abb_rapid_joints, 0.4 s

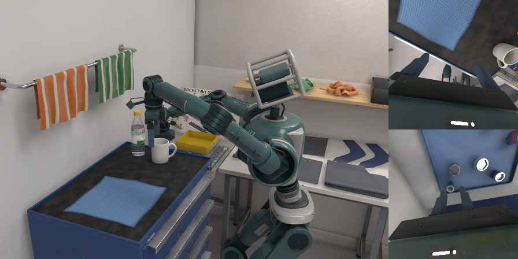R joints 97 52 -114 69 -79 75 121, 540 -406 69, -1 1 -100, -96 29 1, 31. L joints 136 24 -117 72 -50 98 -139, 493 156 385, 0 0 -100, 0 -100 0, 110. Torso joints 360. Base. Camera 255 1513 973, 6 -93 -37, -100 -7 2
T_ROB_R: MoveAbsJ [97.0,52.0,-113.7,68.9,-78.5,74.9,121.3], vmax, fine, tool0;
T_ROB_R: g_MoveTo 30.7;
T_ROB_L: MoveAbsJ [135.7,23.7,-117.2,71.9,-49.6,98.2,-139.1], vmax, fine, tool0;
T_ROB_L: g_MoveTo 110.0;
Set_torso [360.0];
Set_base [0.0,0.0,0.0];

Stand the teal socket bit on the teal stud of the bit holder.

T_ROB_R: MoveAbsJ [95.5,50.3,-113.4,65.6,-78.2,74.1,119.8], vmax, fine, tool0;
T_ROB_L: MoveAbsJ [135.7,23.7,-117.3,71.8,-49.6,98.2,-139.1], vmax, fine, tool0;
Set_base [0.0,-0.1,0.0];
